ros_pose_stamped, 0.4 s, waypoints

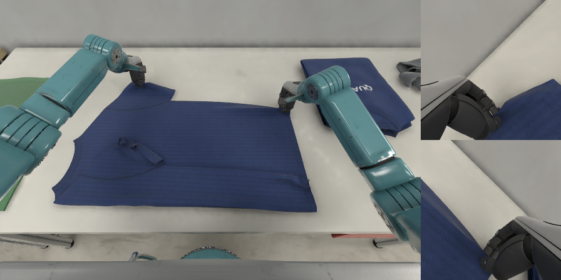R 594 -244 826, 0 0 -100, 100 -1 0, 2, tips 16 41 122, 20 57 124, 4 58 124. L 704 252 835, 0 0 -100, -100 0 0, 1, tips 16 -41 122, 20 -57 124, 4 -57 124. Base. Head 0 57. Camera 145 0 1331, 54 0 -84, 0 -100 0
right_pose: {position: {x: 0.5942, y: -0.2436, z: 0.8256}, orientation: {x: -0.710, y: -0.704, z: 0.000, w: 0.001}}
right_gripper: {position: 0.0021}
right_thumb: {thumb_x: 0.0161, thumb_y: 0.0406, thumb_z: 0.1219}
right_index: {index_x: 0.0204, index_y: 0.0573, index_z: 0.1238}
right_middle: {middle_x: 0.0040, middle_y: 0.0581, middle_z: 0.1239}
left_pose: {position: {x: 0.7039, y: 0.2519, z: 0.8350}, orientation: {x: -0.706, y: 0.709, z: 0.000, w: 0.002}}
left_gripper: {position: 0.0006}
left_thumb: {thumb_x: 0.0156, thumb_y: -0.0415, thumb_z: 0.1218}
left_index: {index_x: 0.0203, index_y: -0.0570, index_z: 0.1237}
left_middle: {middle_x: 0.0041, middle_y: -0.0572, middle_z: 0.1238}
base: {forward: 0.0000, left: 0.0000, turn_left: 0.000}
head: {pan: 0.001, tilt: 1.000}

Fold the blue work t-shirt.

right_pose: {position: {x: 0.5871, y: -0.2439, z: 0.8395}, orientation: {x: -0.710, y: -0.704, z: -0.007, w: -0.006}}
right_gripper: {position: 0.0006}
right_thumb: {thumb_x: 0.0163, thumb_y: 0.0433, thumb_z: 0.1210}
right_index: {index_x: 0.0203, index_y: 0.0546, index_z: 0.1229}
right_middle: {middle_x: 0.0040, middle_y: 0.0575, middle_z: 0.1237}
left_pose: {position: {x: 0.6890, y: 0.2523, z: 0.8665}, orientation: {x: -0.706, y: 0.708, z: -0.008, w: 0.009}}
left_gripper: {position: 0.0000}
left_thumb: {thumb_x: 0.0160, thumb_y: -0.0438, thumb_z: 0.1210}
left_index: {index_x: 0.0202, index_y: -0.0549, index_z: 0.1230}
left_middle: {middle_x: 0.0041, middle_y: -0.0570, middle_z: 0.1238}
